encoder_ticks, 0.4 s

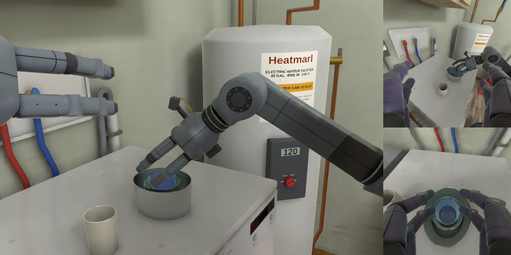R joints -1 21 1 124 -156 73 -89, 645 -179 97, 72 16 -67, 21 -98 0, 53, tips 22 -36 176, 22 36 176, -22 38 176, -22 -38 176. L joints 7 31 10 121 -92 74 -124, 566 122 326, 46 -84 -30, -86 -51 10, 151, tips 22 88 176, 22 -88 176, -22 -88 176, -22 88 176. Torso joints 653. Camera 180 341 405, 55 -78 -29, -82 -57 -3
2036,2287,2054,3459,277,2875,1031,53,22,-36,176,22,36,176,-22,38,176,-22,-38,176,2132,2397,2166,3426,1006,2891,641,151,22,88,176,22,-88,176,-22,-88,176,-22,88,176,653

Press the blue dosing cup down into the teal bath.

2036,2287,2055,3458,278,2874,1031,75,22,-48,176,22,47,176,-22,38,175,-22,-38,175,2132,2397,2165,3425,1006,2891,641,151,22,88,176,22,-88,176,-22,-88,176,-22,88,176,653
